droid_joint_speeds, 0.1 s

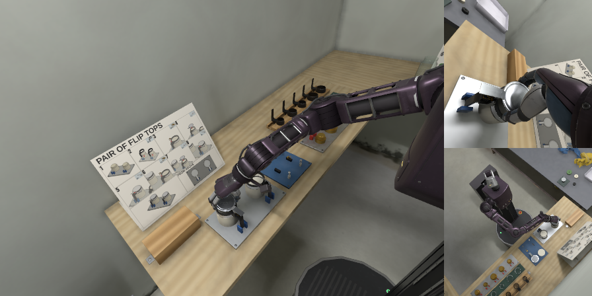R joints 61 0 -87 79 37 -51 26, 484 203 902, 16 0 -99, 50 86 8, 57, tips 13 4 105, 20 76 105, 5 72 105, -9 35 51, -18 34 46. Torso joints 738. Base. Camera 150 488 1512, 56 -51 -65, -74 -66 -12

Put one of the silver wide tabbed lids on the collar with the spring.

[-0.03, -0.02, -0.01, -0.05, -0.04, 0.02, 0.00, 0.47, 0.000, 0.000, 0.000, 0.000, 0.000, 0.000, 0.000, 0.000, 0.000, 0.000, 0.000, 0.000, 0.000, 0.000, 0.000, 0.000, 0.000, 0.000, 0.00]
